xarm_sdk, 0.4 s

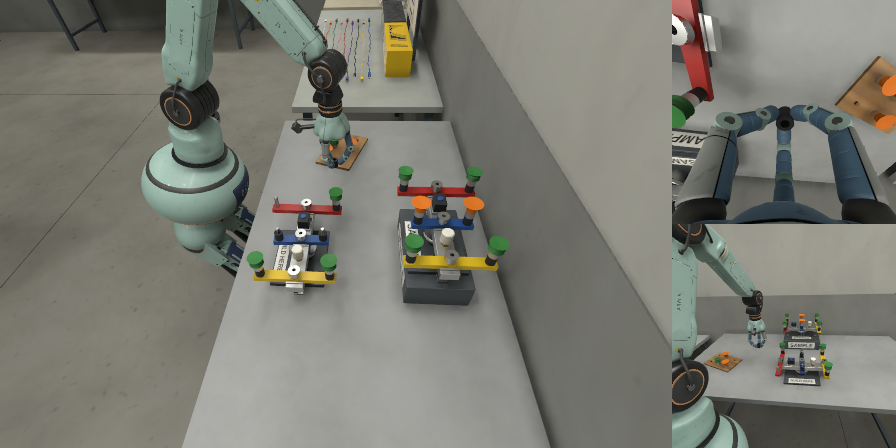R 372 -88 142, 2 1 -100, 34 94 1, 16, tips 0 -15 146, 14 9 146, -14 8 146. Base. Camera 455 -877 723, -7 68 -73, 100 7 -3
arm.set_servo_cartesian([372.4, -88.3, 142.1, 179.2, 0.8, 160.0])
arm.set_gripper_position(97)
arm.move_thumb(0.0, -15.1, 145.9)
arm.move_index(14.0, 8.8, 146.0)
arm.move_middle(-14.4, 8.3, 146.4)
base.move(0.0, 0.0, 0.0)

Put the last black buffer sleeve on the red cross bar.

arm.set_servo_cartesian([283.0, -167.9, 146.0, 179.8, 0.5, 157.7])
arm.set_gripper_position(9)
arm.move_thumb(0.0, -11.6, 144.3)
arm.move_index(9.4, 6.9, 144.0)
arm.move_middle(-8.7, 5.5, 143.4)
